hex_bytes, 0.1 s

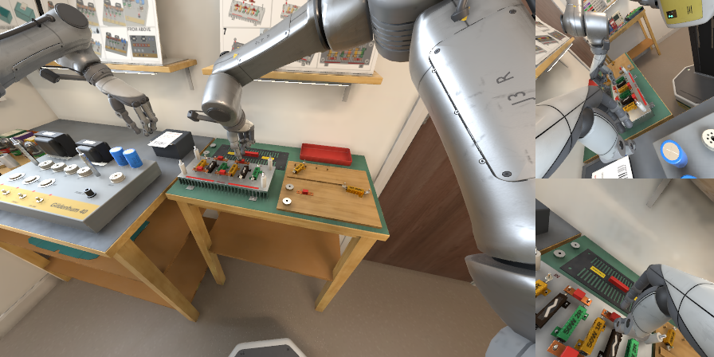R -88 330 510, 0 100 -1, 23 1 97, 8, tips 16 33 134, 16 68 135, 7 47 80, -11 43 71. L -393 252 522, 0 100 0, -99 0 14, 20, tips 16 -33 134, 25 -68 135, 7 -68 136, -11 -43 71. Base. Head -5 41. Camera 421, 0 65 76, 100 0 0

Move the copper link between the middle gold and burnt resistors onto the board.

802800836800800800EF080481B8008097EE800800800800800800800800800800800800800CF1800800800800800800800800800800800800800800800800800
